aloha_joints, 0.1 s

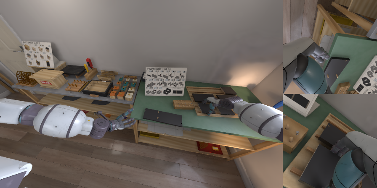R joints 60 58 -69 74 64 -34 15, 760 -499 32, 1 0 -100, 100 10 1, 104, tips 22 -3 154, 30 121 155, 6 122 154. L joints 85 66 -126 131 -21 -31 -91, 498 145 144, 74 -67 0, 0 0 100, 119, tips 22 13 152, 30 -129 154, 5 -130 154. Torso joints 551. Base. Camera 132 14 754, 70 12 -71, 17 -99 0
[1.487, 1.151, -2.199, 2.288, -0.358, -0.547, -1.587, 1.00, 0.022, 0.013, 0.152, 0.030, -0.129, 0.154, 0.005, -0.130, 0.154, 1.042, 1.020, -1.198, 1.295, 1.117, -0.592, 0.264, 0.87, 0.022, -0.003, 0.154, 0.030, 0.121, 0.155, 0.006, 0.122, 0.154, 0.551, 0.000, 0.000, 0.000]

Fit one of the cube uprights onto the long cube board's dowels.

[1.487, 1.151, -2.199, 2.288, -0.358, -0.547, -1.587, 1.00, 0.022, 0.014, 0.152, 0.030, -0.129, 0.154, 0.006, -0.130, 0.155, 1.044, 1.022, -1.197, 1.296, 1.121, -0.596, 0.261, 0.75, 0.023, 0.042, 0.152, 0.030, 0.093, 0.158, 0.006, 0.104, 0.154, 0.551, 0.000, 0.000, 0.000]
